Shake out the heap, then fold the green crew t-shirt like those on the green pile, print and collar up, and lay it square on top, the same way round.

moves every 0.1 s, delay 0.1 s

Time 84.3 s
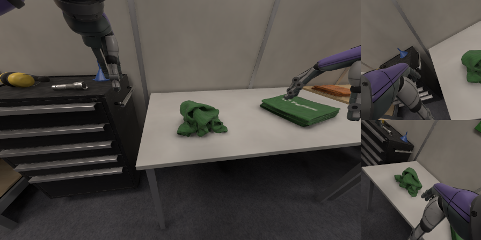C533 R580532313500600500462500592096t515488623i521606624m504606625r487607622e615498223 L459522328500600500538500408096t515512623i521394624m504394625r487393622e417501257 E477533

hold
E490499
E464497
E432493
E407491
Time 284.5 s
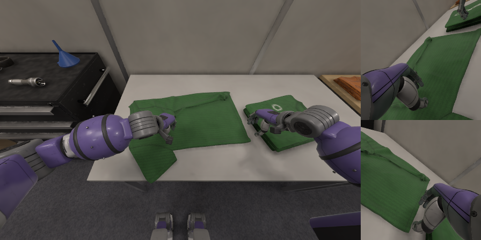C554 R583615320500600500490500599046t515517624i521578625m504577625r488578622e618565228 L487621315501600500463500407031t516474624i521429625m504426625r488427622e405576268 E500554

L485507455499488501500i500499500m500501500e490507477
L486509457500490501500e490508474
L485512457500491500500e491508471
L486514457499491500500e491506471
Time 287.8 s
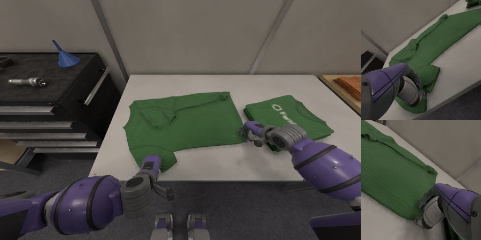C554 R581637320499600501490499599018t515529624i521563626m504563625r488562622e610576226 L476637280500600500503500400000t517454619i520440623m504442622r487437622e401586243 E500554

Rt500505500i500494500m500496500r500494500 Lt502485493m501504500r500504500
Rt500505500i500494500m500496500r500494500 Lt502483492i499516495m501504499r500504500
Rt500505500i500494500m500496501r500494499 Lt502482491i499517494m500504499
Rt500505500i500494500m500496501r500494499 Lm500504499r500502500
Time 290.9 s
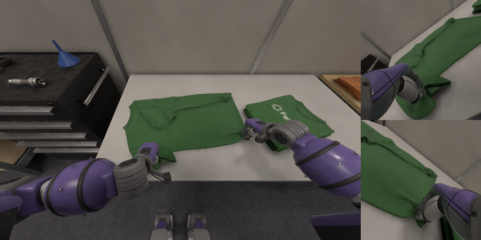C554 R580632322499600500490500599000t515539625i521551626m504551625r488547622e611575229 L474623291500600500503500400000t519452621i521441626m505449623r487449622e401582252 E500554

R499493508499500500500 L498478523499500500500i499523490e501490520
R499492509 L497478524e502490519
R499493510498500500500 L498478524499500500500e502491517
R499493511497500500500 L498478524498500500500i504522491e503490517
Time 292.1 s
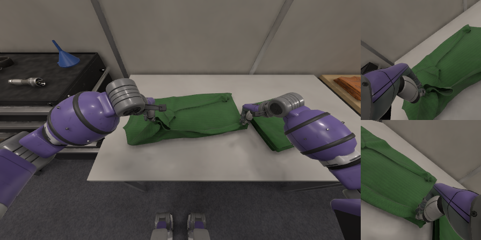C554 R579625336499599487490513599000t515539625i521551626m504551625r488547622e606577248 L471601323500599490503490401000t519452621i517441626m505450622r487449622e405571273 E500554

R499502512495500500500 L497510531495500500500
R499502511494500500500 L496513531495500500500
R499503511494500500500 L497515529495500499500
R499504510495500499500 L497516528495500500500
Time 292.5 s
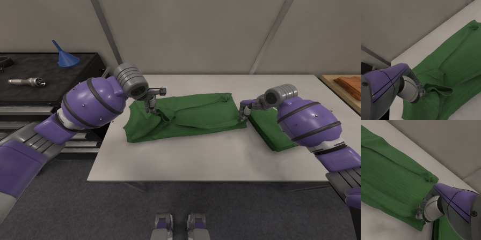C554 R579625341499597477490523597000t515539625i521551626m504551625r488547622e601577258 L469605338500598480503480402000t519452621i517441626m505450622r487450622e412570279 E500554

R499504510495500499500 L497519527495500500500
R499504509494500500500 L498521525495500500500
R499506509494500500500 L498523524495500500500
R499507509494500500500 L497524523495500500500
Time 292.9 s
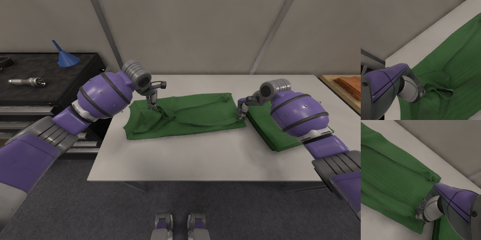C554 R578627345499595470490530595000t515539625i521551626m504551625r488547622e597576264 L469612348500596473503473404000t519452621i517441626m505450622r487450622e417570283 E500554

R499507508495500500500 L497525521496499500500
R499507507495500500500 L498524519498499500500
R500506506496500499500 L499521514499500500500
R499504504497500500500 L499514510
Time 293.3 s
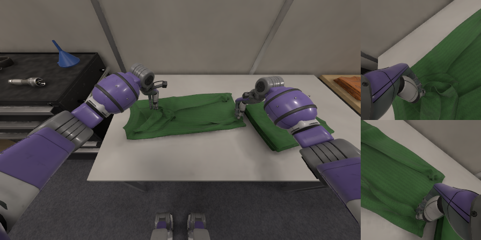C554 R578630348499592462489538592000t515539625i521551626m504551625r488547622e592575271 L468623357500594466504466406000t519452621i517441626m505450622r487450622e425570287 E500554

R500502502 L500507505500500500500
hold
L500500500
hold
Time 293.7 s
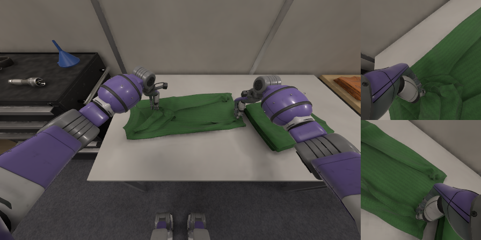C554 R578631349499591459489540591000t515539625i521551626m504551625r488547622e590574273 L467626359500594466503466406000t519452621i517441626m505450622r487450622e428570289 E500554

hold
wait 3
R499501505503500500500 L498502505502500500500
R499502509506500500500 L497503511504500500500e501496503
R499502511506500500500 L497503513504500500500e502496503
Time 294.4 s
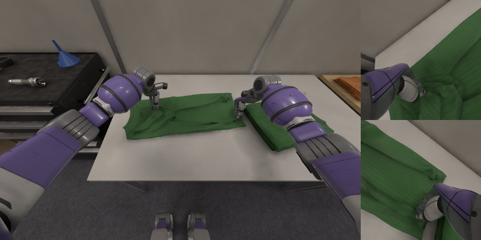C554 R578631350499593462489537592000t515539625i521551626m504551625r488547622e590575273 L467627361500595468503468405000t519452621i517441626m505450622r487450622e428569289 E500554

R499502510506500500500 L496502512504500500500
R499501506504500500500 L498503507503500500500
R499500502
L500500500
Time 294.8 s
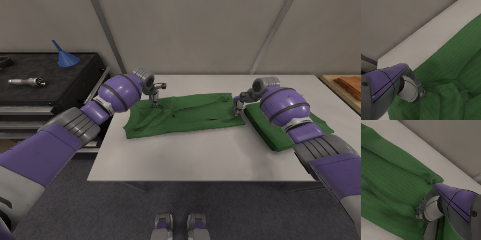C554 R577631354499595469489531594000t515539625i521551626m504551625r488547622e590575273 L466628365500596472503472404000t519452621i517441626m505450622r487450622e429569289 E500554

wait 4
Rt505536482i498478490m501490495 Lt500480489m500503499r500499500
Rt503524489i499487494m500497497r499505500 Lt499490495i503516494m500498501r500495500
Rt501503497i500503499m500507499r500510500 Lt497507501i503504497m500490502r500492500
Rt500490499i499513499m499514500r499520502 Lt496519504i503495500m500491502r500488500
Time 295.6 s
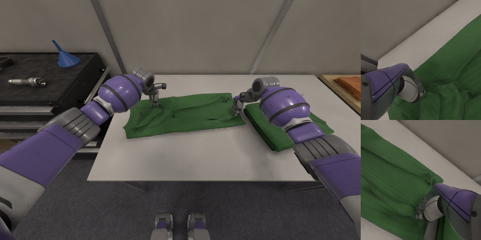C554 R577632354499595469489531594000t515540624i522553626m504554625r487552622e590575273 L466628365500596472503472404000t520453621i519441626m504447623r487446622e429569289 E500554

Rt500487500i499512499m500513500r500514500 Lt495521504i502494500m500487502r500492500
Rt500487501i499512500 Lt497516503i502492501r500492500
Rt500495500i500505500m500502500 Lt499505501i501497500m500495501
Ri500501500
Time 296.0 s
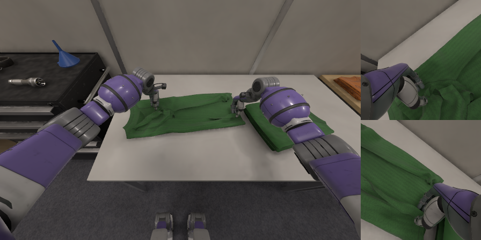C554 R577632354499595469489531594024t515527624i521566625m504566625r487566622e590575273 L466628365500596472503472404024t515474625i521434626m504435625r487435622e429569289 E500554

Rt500501500
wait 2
R500502504504500500500 L499503504503500500500
R499503508508500500500 L497505508506500500500
R499503511511500500500 L494506512509500500500
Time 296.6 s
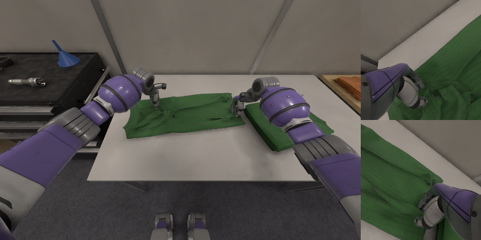C554 R577632355499596472489527596022t515528624i521565625m504566625r487566622e590576272 L465629366500597475503475403023t515472625i521434625m504435626r487434622e429570289 E500554

R498502515513500500500 L491504516511500500500
R498501518511500500500 L489501520509500500500
R497498521508500500500 L487498521507500500500
R498496518506500500500 L487495518506500500500
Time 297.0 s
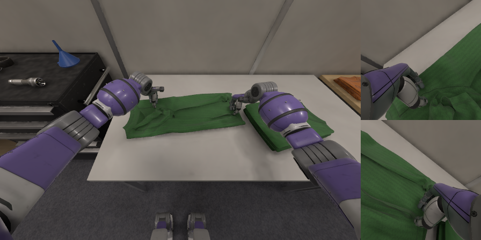C554 R576633363499599488489512599022t515528624i521565625m504566625r487566622e588578272 L461630374500599488503488401023t515472625i521434625m504435626r487434622e429570289 E500554

R499494512505500500500 L487494513505500500500
R500490508504500500500 L488490508504501500500
R501486506503500500500 L489487504503501500500
R502481504503500500500 L489484503503501500500
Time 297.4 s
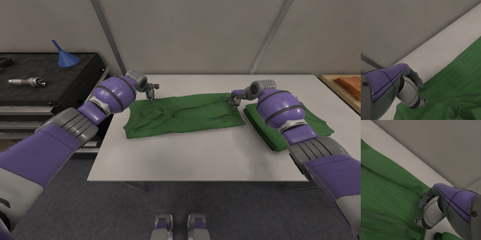C554 R576630368499600494489506599022t515528624i521565625m504566625r487566622e587577273 L457627379500600494503494400023t515472625i521434625m504435626r487434622e427569289 E500554

R503476503503500500500 L490480503503501500500
R504471502 L491476502502501500500
R504470501502500500500 L493476501502501500500
R504475501 L494479501502501500500
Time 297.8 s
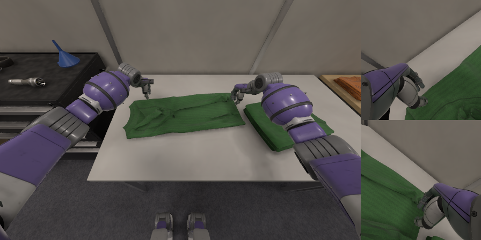C554 R577619369499600498489502599022t515528624i521565625m504566625r487566622e591574273 L452618380500600498501498400023t515472625i521434625m504435626r487434622e421566288 E500554

R503481500501500500500 L496484500501501500500
R501490500 L497491500
R501497500
hold
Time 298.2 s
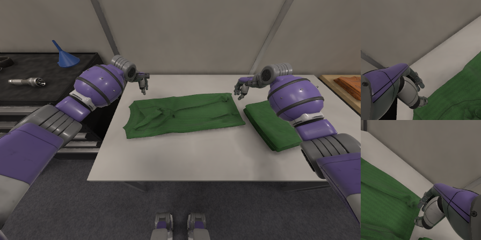C554 R578612369500600500489500599022t515528624i521565625m504566625r487566622e592573273 L450612381500600500500500400023t515472625i521434625m504435626r487434622e419565288 E500554

hold
L505500494500504500500t500501500i500499500m500498500r500499500e494499497
L509501486500508500500t500506500i500493500m500493500r500493500e489501493
L512501480500512500500t500508500i500492500m500491500r500491500e485503490
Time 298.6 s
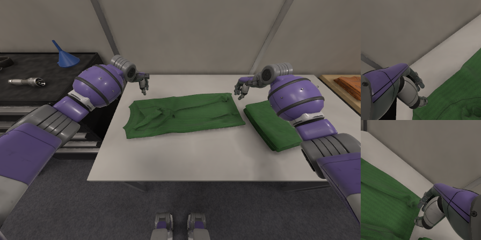C554 R578612369499600500489500599022t515528624i521565625m504566625r487566622e592573273 L452612378500600500494500400027t515474625i521432625m504432626r487432622e417565286 E500554

L515502476500516500500
L516502474500517500500r500497500
L515502475500517500500
L514503476499517500500
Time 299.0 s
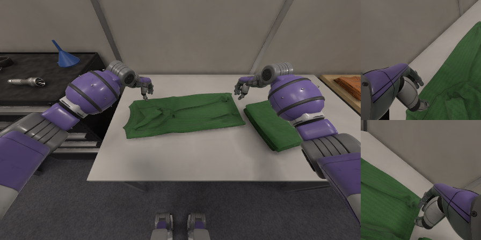C554 R578612369499600500489500599022t515528624i521565625m504566625r487566622e593573273 L458612369500600501474500403039t515480625i521426625m504425626r487425622e412566282 E500554

L514504477499517499500
L513504478499517499500
L512506479500517500500
L510506480500517500500
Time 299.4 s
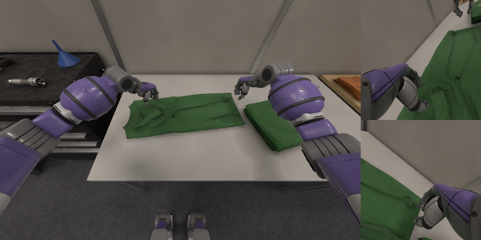C554 R578612369499600500489500599022t515528624i521565625m504566625r487566622e592573273 L464614358500600500448500415039t515480625i521426625m504425626r487425622e407567278 E500554

L510506481499517500500
L509507483499517500500
L508509483500516499500
L508514483500512499500
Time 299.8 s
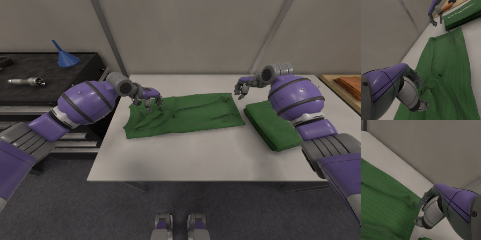C554 R578612369499600500489500599022t515528624i521565625m504566625r487566622e592573273 L468617351500600500430500428039t515480625i521426625m504425626r487425622e405567276 E500554

L507520483499506500500
L506527484
L505531487
L502524493
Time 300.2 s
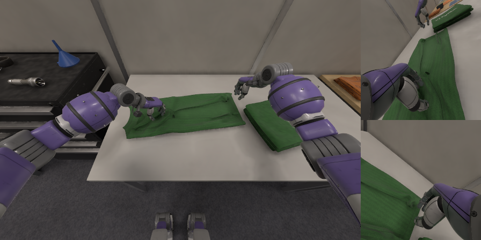C554 R578612369499600500489500599022t515528624i521565625m504566625r487566622e592573273 L471628343500600499425499434039t515480625i521426625m504425626r487425622e405572272 E500554

L496513502
L486506513
L478502522
L475500527
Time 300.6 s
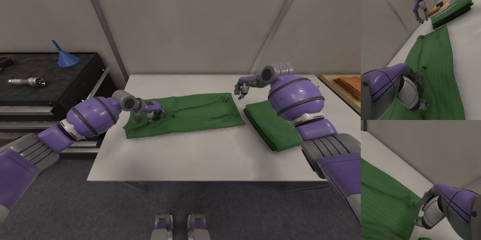C554 R578612369500600500489500599022t515528624i521565625m504566625r487566622e592573273 L466632348500600499425499434040t515480625i521426625m504425626r487425622e406572273 E500554

L474500527
R500500500 L474500527
L474501525
L477501523
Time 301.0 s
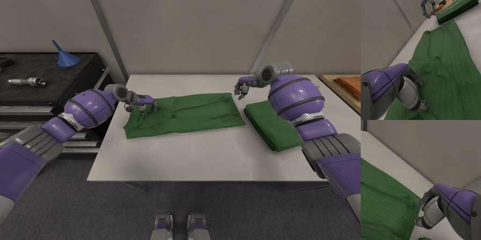C554 R578612369500600500489500599022t515528624i521565625m504566625r487566622e592573273 L455632359500600499425500434040t515480625i521426625m504425626r487425622e410570278 E500554

L483500520501501500500
L491493518501503500500
L498486515500504500500
L500475513500505501500
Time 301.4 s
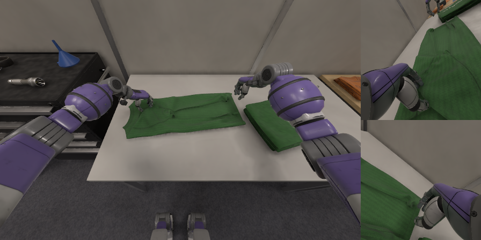C554 R578612369500600500489500599022t515528624i521565625m504566625r487566622e593573273 L450630366501600500423500437040t515480625i521426625m504425626r487425622e414569282 E500554

L500469511500505501500e502481512
L500471508500504500500
L500477504500503500500
L501488501500502500500
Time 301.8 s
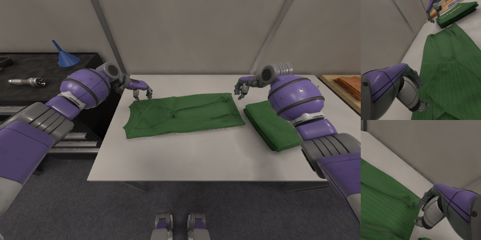C554 R578612369499600500489500599022t515528624i521565625m504566625r487566622e592573273 L450618370500600500418500442040t515480625i521426625m504425626r487425622e415561287 E500554

hold
hold
hold
R491499497500497500500t500495500i500505500m500505500r500505500 L502498502t500497500i500501500m500501500r500504500
R481497493500492500500 L504497504500499500500t501492498i500503499m500502499
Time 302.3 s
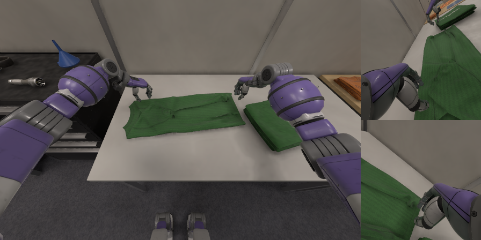C554 R578612369499600500489500599022t515528624i521565625m504566625r487566622e592573273 L450617370500600500418500443040t515480625i521426625m504425626r487425622e415561288 E500554

R472496490500488500500 L506495505t500497500i500502500m500503500r500502500
R466496488500485500500 L508494506500498500500t500496499m500501500r500501500
R462496486500484500500 L509493507t500493499i499504500m500502500
R462496486500484500500 L509493507500498500500t500499500i500501500m500501500
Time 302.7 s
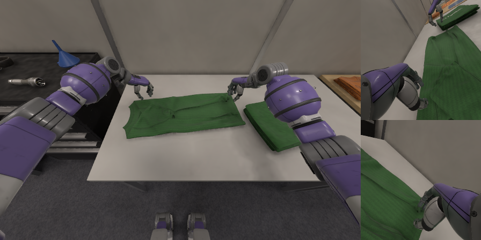C554 R567610366500600500473500596032t515524624i521570625m504570625r487571622e592574272 L453615372500600500419500441032t515475624i521428625m504428625r487428622e417560289 E500554

R461495486500483500500 L509493507t500504501m500502500
R461495487500483501500 L508493507500498500500i500499500
R462495487499484501500e495499505 L508493507
R462495486499484500500 L508493507500498500500t500501500
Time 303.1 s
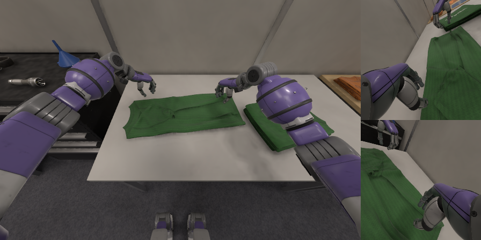C554 R548608359500600500448500585032t515523624i521570625m504570625r487571622e590576273 L457611376500600500421500439032t515476625i521430625m504430625r487429622e422558292 E500554

R463495487500484500500 L509494506500498500500
R461495486500483501500 L510493507
R462494487500484500500 L509492508500498500500
R462495487500484500500 L509493507
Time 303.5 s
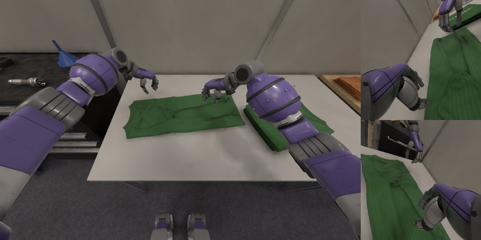C554 R532606353500600500429500570032t515523624i521570625m504571625r487571622e585576276 L461608379500600500422500437032t515477625i521430625m504430625r487429622e426555295 E500554

R462496486499484500500 L508494507501498501500
R461495486499484501500 L509493507
R463495487500484501500 L508493507500498500500
R462495487500483500500 L509493507
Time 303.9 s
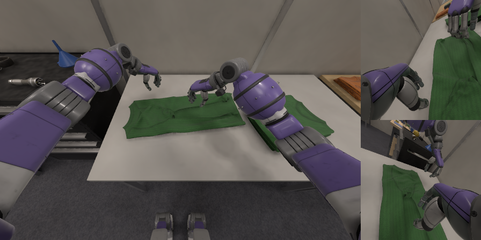C554 R516604347500600500414500551032t515523624i521570625m504571625r487571622e578576280 L464606382500600500424500435032t515477625i521430625m504430625r487429622e430553297 E500554

R462495487500484500500 L509492507500498500500
R461495486500484500500 L509492507
R462495486500484500500 L508493507500498500500
R464495486500484500500 L508493507
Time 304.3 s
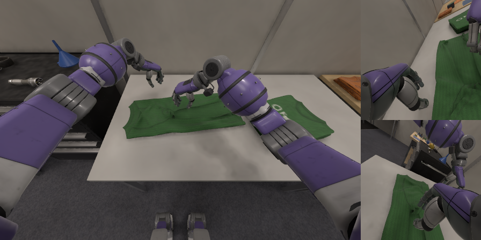C554 R499602341500600500404500529032t515523624i521570625m504571625r487571622e568575286 L468602385500600500426500433032t515477625i521430625m504430625r487429622e435550299 E500554

R471496490500487501500 L507495505500499500500
R479497493499491501500 L505496504
R490499497500496500500
hold
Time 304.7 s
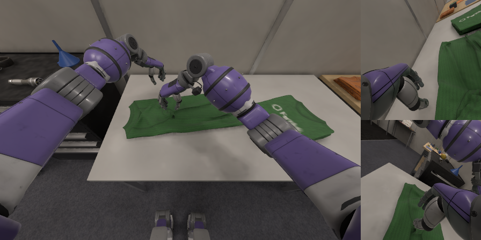C554 R489600338500600500401500513032t515523624i521570625m504571625r487571622e563574288 L471601387500600499426500432032t515477625i521430625m504430625r487429622e438548301 E500554

R500500499500500500500
hold
hold
B501498498
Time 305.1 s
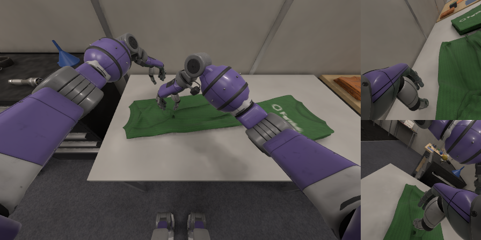C554 R488600337500600500401500512032t515523624i521570625m504571625r487571622e562574288 L471600387500600500426500432032t515477625i521430625m504430625r487429622e438548301 E500554

B502493496
B503488492
L503500500 B505482489
B506478487
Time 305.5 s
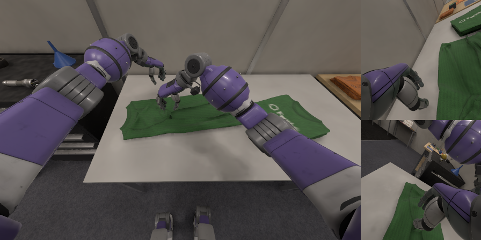C554 R488600337500600500401500512032t515523624i521570625m504571625r487571622e561574288 L471600387500600500426500432032t515477625i521430625m504430625r487429622e437548300 E500554

B507475485
B507471482
B508468479
B509465477
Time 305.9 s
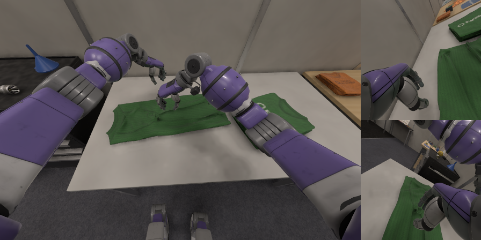C554 R488600337500600500401500512032t515523624i521570625m504571625r487571622e560574288 L471600387500600500426500432032t515477625i521430625m504430625r487429622e436548300 E500554

B509464477
B509462477
L499500500 B510461476
B510462476
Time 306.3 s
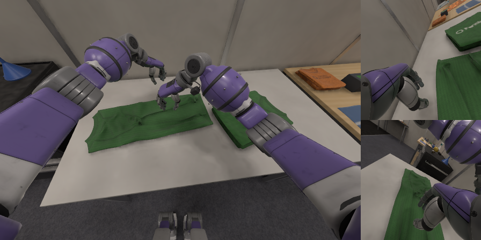C554 R488600337500600500401500512032t515523624i521570625m504571625r487571622e562574288 L471600387500600500426500432032t515477625i521430625m504430625r487429622e438548301 E500554

B509463477
B508466478
B508467479
B508470481
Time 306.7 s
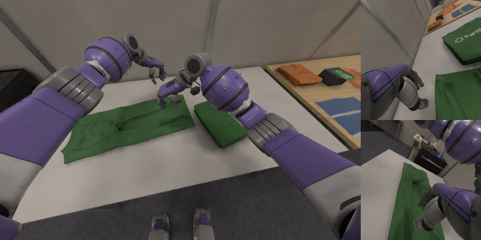C554 R488600337500600500401500512032t515523624i521570625m504571625r487571622e560574288 L471600387500600499426500432032t515477625i521430625m504430625r487429622e436548300 E500554

B507474484
B506478486
B505482489
B503487492
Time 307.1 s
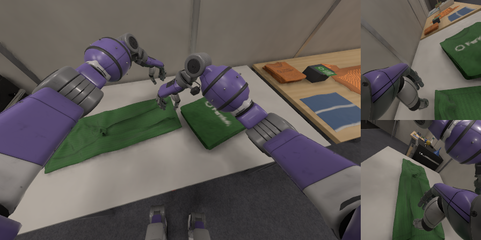C554 R488600337500600500401500512032t515523624i521570625m504571625r487571622e562574288 L471600387500600500426500432032t515477625i521430625m504430625r487429622e438548301 E500554

B502492495
hold
hold
hold
